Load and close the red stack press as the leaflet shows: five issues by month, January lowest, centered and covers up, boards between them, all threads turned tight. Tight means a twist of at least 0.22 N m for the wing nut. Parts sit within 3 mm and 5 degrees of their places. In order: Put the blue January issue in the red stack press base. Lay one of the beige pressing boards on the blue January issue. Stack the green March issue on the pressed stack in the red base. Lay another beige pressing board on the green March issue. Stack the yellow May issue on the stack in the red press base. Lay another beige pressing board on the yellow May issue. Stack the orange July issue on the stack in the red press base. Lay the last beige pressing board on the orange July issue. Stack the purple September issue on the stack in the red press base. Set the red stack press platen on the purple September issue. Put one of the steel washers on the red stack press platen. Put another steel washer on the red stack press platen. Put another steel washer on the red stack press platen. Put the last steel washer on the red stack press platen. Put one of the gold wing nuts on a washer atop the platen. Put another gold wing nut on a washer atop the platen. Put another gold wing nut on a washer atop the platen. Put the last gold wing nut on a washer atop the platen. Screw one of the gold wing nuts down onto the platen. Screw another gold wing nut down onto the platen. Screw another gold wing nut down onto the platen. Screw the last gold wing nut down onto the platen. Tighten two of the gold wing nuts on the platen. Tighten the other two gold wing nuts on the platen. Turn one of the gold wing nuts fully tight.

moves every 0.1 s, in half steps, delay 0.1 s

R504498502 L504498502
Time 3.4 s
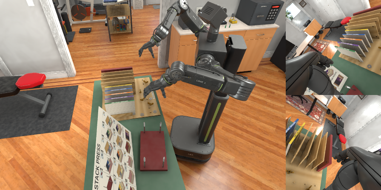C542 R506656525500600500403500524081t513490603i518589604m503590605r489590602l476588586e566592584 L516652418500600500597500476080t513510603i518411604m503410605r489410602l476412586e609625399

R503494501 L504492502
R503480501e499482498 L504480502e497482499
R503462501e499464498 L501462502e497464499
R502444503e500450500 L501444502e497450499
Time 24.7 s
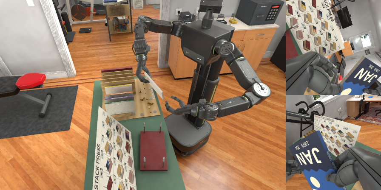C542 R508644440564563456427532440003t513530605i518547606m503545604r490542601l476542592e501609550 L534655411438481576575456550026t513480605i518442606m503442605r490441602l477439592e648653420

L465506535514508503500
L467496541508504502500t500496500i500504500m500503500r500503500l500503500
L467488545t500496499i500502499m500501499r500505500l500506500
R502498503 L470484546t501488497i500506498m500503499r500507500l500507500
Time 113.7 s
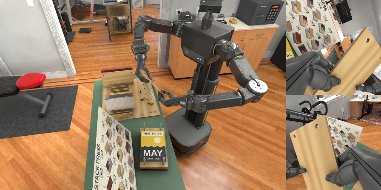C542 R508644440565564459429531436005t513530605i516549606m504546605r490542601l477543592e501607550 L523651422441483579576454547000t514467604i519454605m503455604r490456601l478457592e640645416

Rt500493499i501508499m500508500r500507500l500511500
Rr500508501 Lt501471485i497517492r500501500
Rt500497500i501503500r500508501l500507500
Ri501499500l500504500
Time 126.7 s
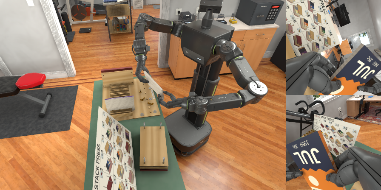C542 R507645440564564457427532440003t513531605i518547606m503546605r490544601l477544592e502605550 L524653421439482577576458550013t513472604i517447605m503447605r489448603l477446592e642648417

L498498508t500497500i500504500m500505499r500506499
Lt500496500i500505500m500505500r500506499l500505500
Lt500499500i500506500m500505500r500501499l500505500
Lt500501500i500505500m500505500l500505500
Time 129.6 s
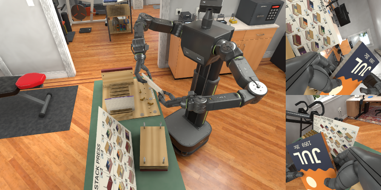C542 R505643441564564457427532440022t512522605i518556605m503556605r489557602l477558592e502605550 L524653422439482577576458550003t514471605i521454605m504455605r490456602l478458592e641648417

R442488569504482524500t500501500m500499500l500499500 L519522466515490490500
R433508594505470540500 L520536454525482484500m500507496r500502499l498499500
R424526614507460555500t500503499m500500501r500499501e476512580 L520546446533474478500
R421538628510452563500t500501500i500499500m500499500e479514588 L518554443540470474500
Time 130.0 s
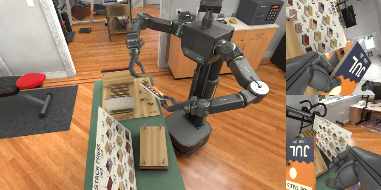C542 R495642454557575466430522432021t512523605i518556605m503555605r489557602l476558592e499606559 L526657415433479571569448550002t514469604i515453606m504455605r490458601l479459591e644647418

R418544635510448567500t500502500i499500500m499500500r500499500e482516593 L518556440542468473500t500473486
R419548636512446569500t501506499i500498500m500499499e486522600 L518556440544468472500
R419552639512448569500t500501500i500501500r500499500l500499500e491526599 L519560438544468472500
R420554638513448571500t500505499i500498500m500498500e497530602 L519562438542468473500
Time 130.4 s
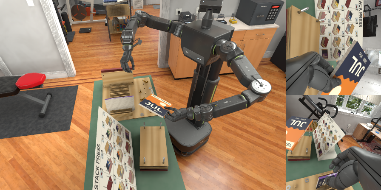C542 R480651477530594484449502414016t513527604i518555605m503555605r489555602l476557592e496608576 L529667404418476551550426545002t514469604i515452606m504455605r490458601l477458591e646645418

R420554638512448569500t500498500r500499500e503536603 L520564439540468474500
R422554640512446569500t500502499m500500501e509538602 L520564439540470474500
R422556640512448569500t500498500m500499500r500499500l501499500 L520564439537472473500t499474487
R422556640513448571500t500502500 L521562441536472474500
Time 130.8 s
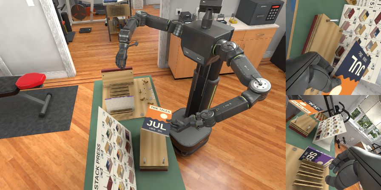C542 R465660501493600494479493402014t513527604i518554605m503554605r489554602l476557592e496614594 L531679392407480530529410531002t514469604i515452606m504455605r490458601l477458591e645643417

R426556632512452566500t500498501i500499500r500499500l500499500 L518554450531476478500
R437556615511458557500t500502500i500498500m500499500l500499500 L514542462525482484500
R453558588508468542500t500498500i500499500 L510526475515488490500
R471558557506480527500t500499500
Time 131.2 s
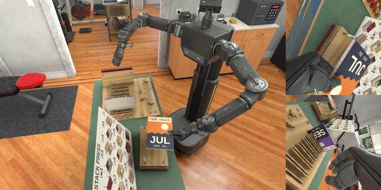C542 R452670522458591493509497400013t513527604i517552605m503553605r489554602l477555592e501623612 L534688383402488514514403518002t514469604i515452606m504455605r490458601l477458591e641642416

R485556529504490514500i500501500
R496552512502496506500m500501500e498510497 Lt498474487i502519491
R501544504 L501500502
R501534502
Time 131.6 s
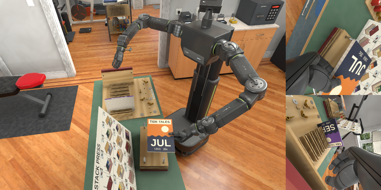C542 R449680527451587492516500401014t513526604i518553605m503553605r489554602l477555592e503627616 L534689381401489512513402516002t514469604i515452606m504455605r490458601l477458591e640642416

R503522501 L501498502500500500500
hold
hold
hold
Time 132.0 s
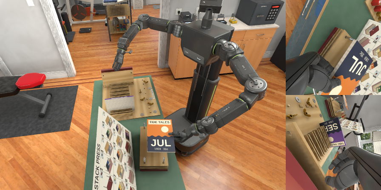C542 R449684527450587492516500401015t513526604i518553605m503553605r489554602l477555592e502628615 L534689381401489512513402516003t514469604i515453606m504455605r490457601l477458591e640642416

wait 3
R503498501 Lt497474487r500502499
R502498499
hold
hold
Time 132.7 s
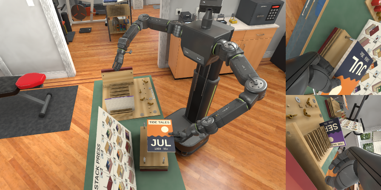C542 R449684527451587492516500401015t513526604i518553605m503553605r489554602l477555592e502628615 L534689381401489512513402516003t513469604i515453605m504455605r490457601l477458591e640642416

hold
R504508502 L503506501
R504516502 L503516501499500498500
R504530502 L503532501497500495500
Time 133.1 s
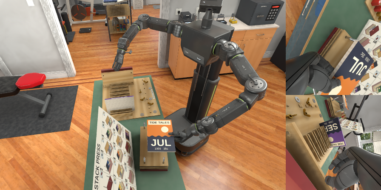C542 R449684527451587492516500401015t513526604i518553605m503553605r489554602l477555592e502628615 L534690381401489512513402516003t513469604i516453605m504455605r490457601l477458591e640642416

R502540503 L503544501496498493500
R502546503 L503558501497498488500
R502544503 L501564502498500482500t498480492i501515494m499506498e466508499
R501536502 L501558502498500482500t499493498i501505498m500502499r500501500e466504499
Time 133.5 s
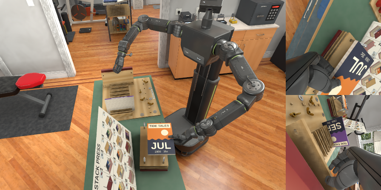C542 R449690527451587492516500401015t513526604i518553605m503553605r489554602l477555592e502629614 L534697381401494512509402518003t513469604i516453605m504455605r490457601l477458591e638645416

R501526502t500501500i500498500m500497500r500497500l500497500 L501544502498500487500t500501500i500499500m500499500r500499500e467502497
R503514501t500503500i500496500m500495500r500495500l500495500 L503528501499500491500i499498500l500498500e481504500
Rr500495500l500495500 L501514502t500501499i499498500m501498500r500497500l500497500e486504500
Rt500503500i500496500m500495500r500495500l500495500 Lt499501500i499498500m501497500r500497500l500496500
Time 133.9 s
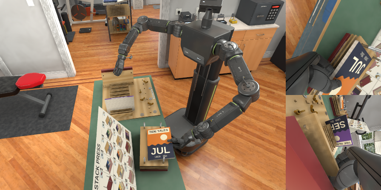C542 R449695527451587492516500401012t513527604i518552605m503551605r489551602l477553592e501631613 L534706381401502512500402519007t513472605i516451606m504453605r490456601l477458591e633645416

Rt500503500i500496500m500495500r500495500l500495500 L501500502t499505500i500495500m501493500r500493500l499493500
Ri500496500m500495500r500495500l500495500 L501500502502498496500t500510500i501488499m500491499r500488501l499486501
Rt500500501i500495500m500495500r500495500l500496500 L501498502505498492500t500509500i501487499m499489500
R501496502t500499500i500495500m500500499r500499500 L498498501509498485500i502489498r500491501l500491501
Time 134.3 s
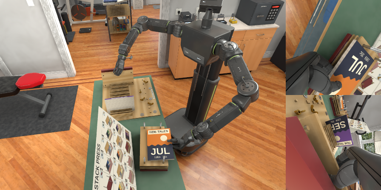C542 R449696527451587492516500401004t513529604i518547605m503546606r489546603l477546592e501631613 L534707381401504512499402518017t512476604i516445606m505447605r490449601l477450591e633645416

R501492502t500507498i500498499m501498499r500498499l500496500 L496498501514498474500i502495499m499495500r500494500l500493500
R501478502t502519493i499494497m501496498r501497499 L494498502518498465500i501501500m499498500r500496500
R501460502t503528487i499489494m501492496r501496498 L494500499518496462500i500504501m499500500
R501434502t503529486i499487494m500492496r501495498l501498499 L500502500518496462500m500501500
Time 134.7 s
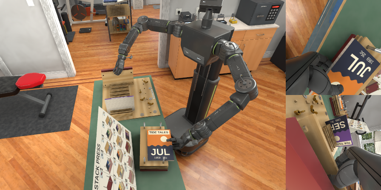C542 R449695527451587492516500401002t513529604i517544605m504544605r489544602l476542592e501631613 L534708381402516512486402511032t513482604i518436604m504438605r490440602l477438592e628640415

R503412501500500500500i499486493m500491495l502498499 L507502500516496466500
R504394502e508470512 L525502505511496473500
R503380501l501499500e506464506 L538502511506498484500e513492498
R503374501 L542500513e533502495
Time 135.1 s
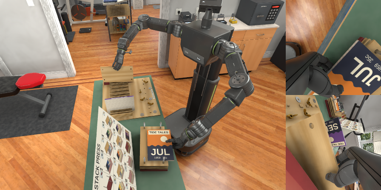C542 R449682527451587492516500401000t515531604i521544605m503543605r490542602l477540591e503627616 L534709381407534512466406501030t513482604i517439605m503439605r490439602l477437592e620634415

R503376501 L536500512e534504497
R503396501 L523498506e521504499
R503424501
R501456502 L504498502
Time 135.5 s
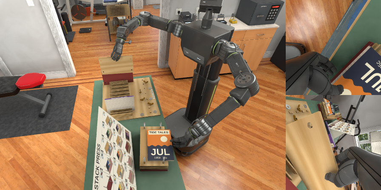C542 R449661527451587492516500401000t516531604i522544605m502543605r490542602l477540592e504622617 L541709382408537512463407500030t513482604i517439605m503439605r490439602l477437592e626633415

hold
Rt499528486i494485493
R503496501
hold
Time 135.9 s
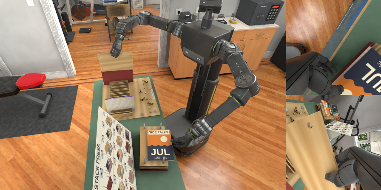C542 R449656527451587492516500401000t515531604i522544605m502543605r490542602l477540592e504621616 L541709382408537512463407500030t513482604i517439605m503439605r490439602l477437592e627634415

hold
L502492499502500499500
Rt499528486i496484492m502491496 L501482497502502499500
L501472494503504501500
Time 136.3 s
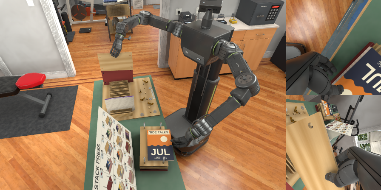C542 R449656527451587492516500401000t515531604i521544605m502543605r490542602l477540592e504621616 L541709382408537512463407500030t513482604i517439605m503439605r490439602l477437592e627634415

L500468493503506501500
Rt499527486i499484492m499492496 L493472493
L483482497
L469490501
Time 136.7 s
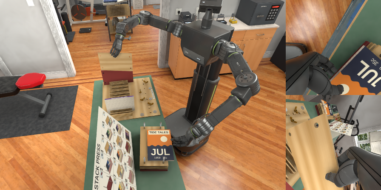C542 R449656527451587492516500401000t515532604i517545605m505543605r490540601l477540592e504621616 L540705381408537515463407499030t513482604i517439605m503439605r490439602l477437592e627632415

Ri499483491m501491494r500499500 L460496505
L457498504
L463500505
L473500503
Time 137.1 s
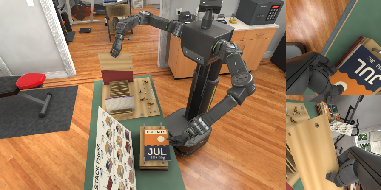C542 R449656527451587492516500401000t514532604i517546605m501542605r490541602l477540592e504621616 L534704381408537516463407499030t513482604i517439605m503439605r490439602l477437592e621633415

hold
Rt498526487m503490495 L494498502
hold
hold
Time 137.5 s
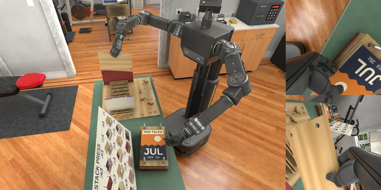C542 R449656527451587492516500401000t514532604i516546605m501542605r490541602l477540592e504621616 L531704381408537516463407499030t513482604i517439605m503439605r490439602l477437592e618634416

hold
R511494488499504496500 L511492502499500510500i501500500
R522492469500508488500 L524484504498498523500i501500501
R540484440497516478500 L539472505497498540500
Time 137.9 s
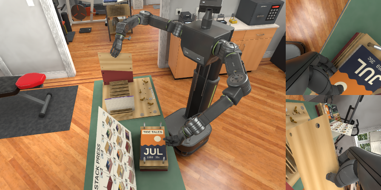C542 R449656527451587492515500401000t513532604i516546605m501542605r490541602l477540592e504621616 L530704381408536515464407499030t513482604i517439605m503439605r490439602l477437592e618634415

R557480415495524467500e476466437 L551460505493500555500
R569474398494530461500t498526487m503489493e473460422 L549448506483506566500i499500499
R573474388493532457500e475458411 L542438509471514569500i499501499
R573476388492534455500e478462404 L525428517460522567500r500501500
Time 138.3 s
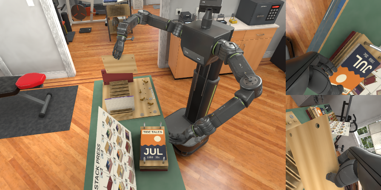C542 R457653514466594496503496400000t513532604i516546605m502542605r490541602l477540592e500616607 L537697382402509515491400503030t513482604i518439606m503439605r490439602l477437592e635637415

R569478390493534452500t497526487i500483492m501491495e483468404 L511420528449528562500i500499500l500501500
R566478397492536451500e488472408 L497410547442534554500t500495499i500502500m500501500
R563478402491538449500e493478412 L488402563439536549500t500498500i500501500m500502500r500502500l500502500
R560480409491540446500m503489493e496484417 L483396576434540545500t500495499i500502500m500501500
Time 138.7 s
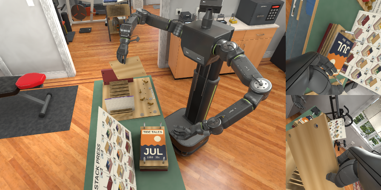C542 R470650494492600496481495402000t513532604i517546605m501542605r490541602l477540592e496610591 L539683387407480532529408527029t513481604i517439605m503439605r490439602l477438592e647644418

R557480412491540446500e499488417 L479394581432540542500t501488497i500506499m500503499r500502500l500502500
R556482413491540446500e502490422 L479394581434540541500t500499500i500501500m500501500
R556482413491540446500m502490494 L479400578439536538500t501494499i500503499m500502499r500501500
R556484413490540444500 L484420563450530530500t499506502i500499501m500501501l500501500
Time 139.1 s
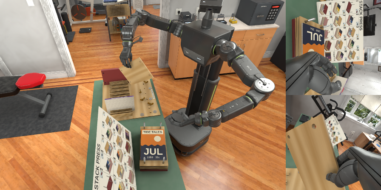C542 R481646478523597490457500410000t513532604i517546605m503543605r490541602l477540592e496607577 L537666401424477560558434548017t513473603i517444605m504442605r490442602l477440592e650644418

R559484414490542444500 L488442548464522521500t500499500i500501500m500500501
R559484414490542444500m503489493r500500501 L494466528480512513500t500494499i500504500m500501500
R560486416491540446500e512502430 L498482516t500503501i500499500m500501500
R559488418492536451500e515500435 Lm500501500
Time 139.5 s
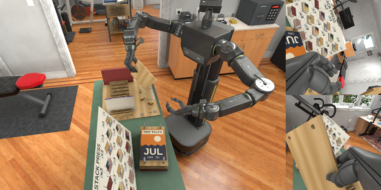C542 R491644461549584476438514422000t513532604i517546605m502542605r490541602l477540592e497607565 L535655410436483575573456552017t513474603i517445605m504443605r490442602l477440592e649644418

R557492422493532457500m501490494r500497499e518500436
R556500432494524468500e517502439 Lm500499500
R551508443496516479500m500492496e517504446
R542510458t497527486m497495498
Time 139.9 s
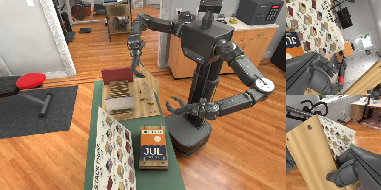C542 R501642446563568462430529434000t513531604i517545605m507543605r489541603l477540592e500606554 L535654410437483576574457552022t513478605i517443605m504443605r490442602l477441592e649644418

R530510473
R517504486t498527486i499485492m499492496r501497499
R508502497
hold
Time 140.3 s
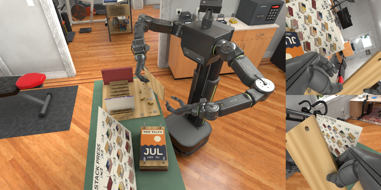C542 R507644440565564459429531437000t512531604i517545605m505544605r489542603l477540592e502607549 L535654410437483576574457552023t513478605i517443605m504442605r490442602l477441592e649644418

hold
Rt499527486i498485493r501495498
hold
hold
